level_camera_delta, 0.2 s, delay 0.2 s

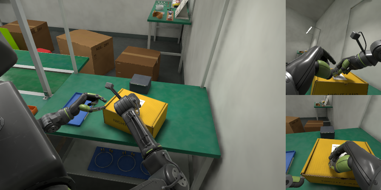R -70 585 660, -40 82 41, 63 -7 77, 3, tips 15 37 124, 23 56 126, 7 56 125, -10 40 66, -21 39 60. L -154 527 602, 96 24 11, -9 68 -73, 4, tips 15 -33 124, 16 -61 125, 7 -43 74, -10 -40 66, -22 -39 60. Base. Camera 716, 2 62 79, 100 -4 0

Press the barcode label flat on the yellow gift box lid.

R516508533500500500501t500500500i500500500m500500500r500500500l499500500 L500500501500500500501t500500500i500501500m500500500r500500500l500500500 B500500500
